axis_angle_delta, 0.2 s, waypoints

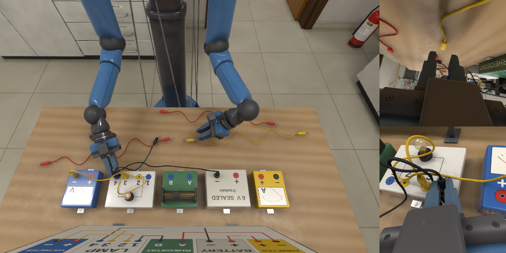R 554 -168 856, 81 31 -49, 35 -94 -1, 11. L 392 155 857, 5 -68 -73, 100 7 0, 23. Base. Camera 754 112 1577, -48 0 -88, -1 100 0

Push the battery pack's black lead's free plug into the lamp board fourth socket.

right position: 0.3 -0.1 -0.2; rotation: -0.82 -0.08 -0.57 0.5; gripper: 0.0
left position: 0.0 0.0 0.0
base: 0.0 0.0 0.0
